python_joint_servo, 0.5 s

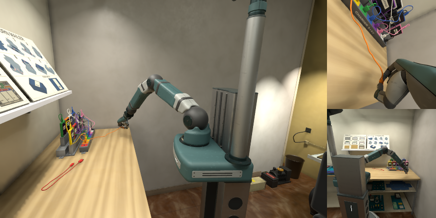R joints 53 58 74 2 -37, 494 -594 60, -15 -40 -90, 91 -42 3, 0, tips 18 35 106, 19 54 108, 7 44 65. Torso joints 650. Base. Camera 251 696 501, -6 -98 -20, -100 6 3
arm.servo_j([0.929, 1.010, 1.297, 0.043, -0.641])
arm.gripper.move(0.000)
arm.move_thumb(0.018, 0.035, 0.106)
arm.move_index(0.019, 0.054, 0.108)
arm.move_middle(0.007, 0.044, 0.065)
torso.move(0.650)
base.move(0.000, 0.000, 0.000)

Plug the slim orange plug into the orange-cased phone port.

arm.servo_j([0.967, 1.080, 1.131, 0.147, -0.628])
arm.gripper.move(0.001)
arm.move_thumb(0.018, 0.038, 0.105)
arm.move_index(0.019, 0.050, 0.106)
